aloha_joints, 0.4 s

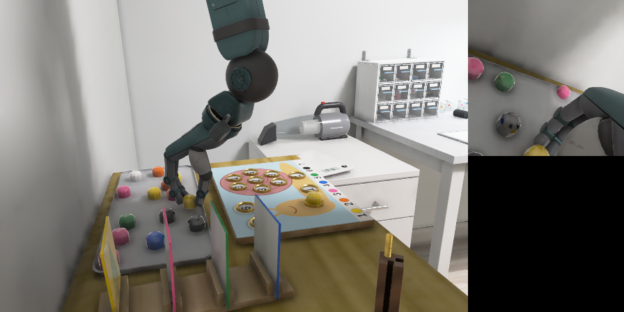R joints 24 86 107 -51 0, 447 -154 830, 2 -1 -100, 92 -40 2, 19, tips 15 29 124, 21 63 125, 4 62 125. Torso joints 919. Camera 323 413 1085, 7 -95 -30, -100 -7 -4
[0.416, 1.497, 1.869, -0.890, -0.002, 0.20, 0.015, 0.029, 0.124, 0.021, 0.063, 0.125, 0.004, 0.062, 0.125, 0.919]

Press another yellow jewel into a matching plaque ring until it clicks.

[0.520, 1.420, 2.076, -1.020, 0.004, 0.04, 0.016, 0.041, 0.120, 0.020, 0.054, 0.122, 0.004, 0.057, 0.124, 0.919]
